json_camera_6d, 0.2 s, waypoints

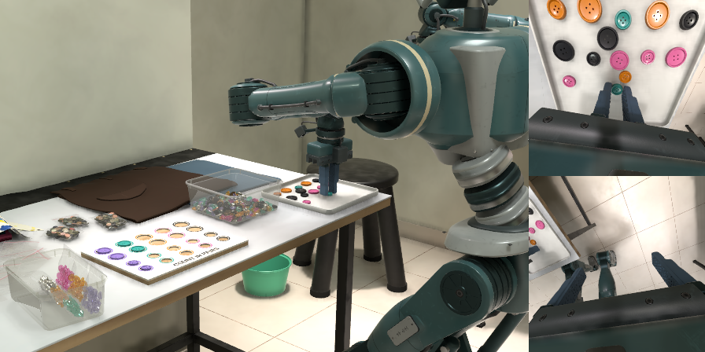R 416 -203 2024, -1 96 28, 78 -17 60, 110. L 156 32 1919, -1 96 29, 77 -18 62, 19. Base. Camera 602, 1 -96 -29
{"right": {"position": [0.416, -0.203, 2.024], "rotation": [-0.621, -0.230, 0.749, 0.784, -0.168, 0.598], "gripper": 0.110}, "left": {"position": [0.156, 0.032, 1.919], "rotation": [-0.642, -0.227, 0.732, 0.767, -0.178, 0.617], "gripper": 0.019}, "base": [0.000, 0.000, 0.000]}

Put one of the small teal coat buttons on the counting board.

{"right": {"position": [0.416, -0.203, 2.024], "rotation": [-0.621, -0.230, 0.749, 0.784, -0.168, 0.598], "gripper": 0.110}, "left": {"position": [0.150, 0.014, 1.899], "rotation": [-0.649, -0.225, 0.727, 0.761, -0.180, 0.623], "gripper": 0.014}, "base": [0.000, 0.000, 0.000]}
